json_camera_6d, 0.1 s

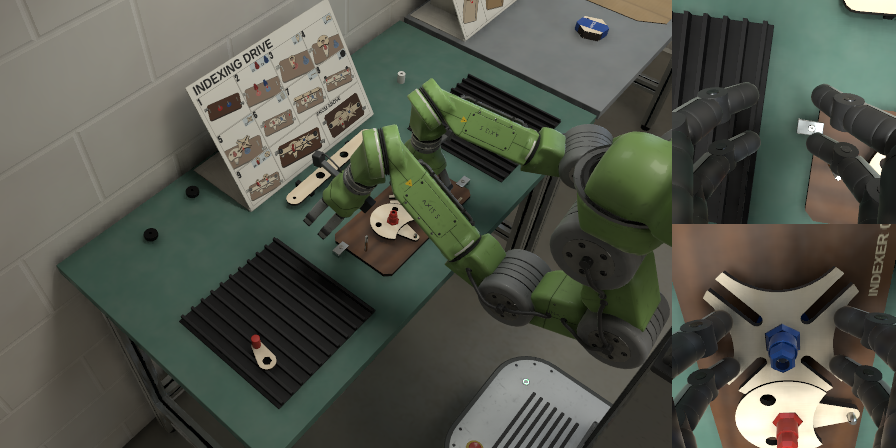R 178 -66 1442, 0 63 78, 74 52 -42, 64, tips 18 -40 147, 18 40 147, -18 40 147, -18 -40 147. L -19 -13 1285, -38 41 83, 57 -60 56, 33, tips 19 25 146, 18 -24 147, -18 -24 147, -18 24 146. Base. Camera 1114, 0 -63 -78
{"right": {"position": [0.178, -0.066, 1.442], "rotation": [0.671, -0.577, 0.466, 0.741, 0.524, -0.419], "gripper": 0.064, "thumb": [0.018, -0.040, 0.147], "index": [0.018, 0.040, 0.147], "middle": [-0.018, 0.040, 0.147], "ring": [-0.018, -0.040, 0.147]}, "left": {"position": [-0.019, -0.013, 1.285], "rotation": [-0.729, -0.684, 0.002, 0.568, -0.603, 0.561], "gripper": 0.033, "thumb": [0.019, 0.025, 0.146], "index": [0.018, -0.024, 0.147], "middle": [-0.018, -0.024, 0.147], "ring": [-0.018, 0.024, 0.146]}, "base": [0.000, 0.000, 0.000]}

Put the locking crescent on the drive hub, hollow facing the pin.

{"right": {"position": [0.178, -0.066, 1.442], "rotation": [0.671, -0.577, 0.466, 0.741, 0.524, -0.419], "gripper": 0.084, "thumb": [0.019, -0.051, 0.147], "index": [0.018, 0.051, 0.147], "middle": [-0.018, 0.051, 0.147], "ring": [-0.018, -0.051, 0.147]}, "left": {"position": [-0.019, -0.013, 1.285], "rotation": [-0.729, -0.684, 0.002, 0.568, -0.603, 0.561], "gripper": 0.033, "thumb": [0.019, 0.025, 0.147], "index": [0.018, -0.024, 0.147], "middle": [-0.018, -0.024, 0.147], "ring": [-0.018, 0.024, 0.146]}, "base": [0.000, 0.000, 0.000]}
